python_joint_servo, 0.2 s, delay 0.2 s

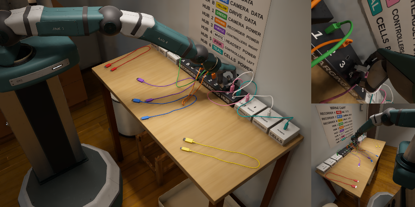R joints -64 86 39 7 -32, 417 714 46, 39 8 -92, 2 100 9, 5, tips 17 33 106, 18 61 108, 6 45 65. Torso joints 699. Base. Camera 1090 -66 897, -63 38 -68, 55 83 -5
arm.servo_j([-1.114, 1.503, 0.685, 0.129, -0.553])
arm.gripper.move(0.005)
arm.move_thumb(0.017, 0.033, 0.106)
arm.move_index(0.018, 0.061, 0.108)
arm.move_middle(0.006, 0.045, 0.065)
torso.move(0.699)
base.move(0.000, 0.000, 0.000)

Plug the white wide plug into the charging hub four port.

arm.servo_j([-1.119, 1.496, 0.685, 0.164, -0.525])
arm.gripper.move(0.000)
arm.move_thumb(0.019, 0.039, 0.104)
arm.move_index(0.019, 0.055, 0.105)
arm.move_middle(0.006, 0.045, 0.064)
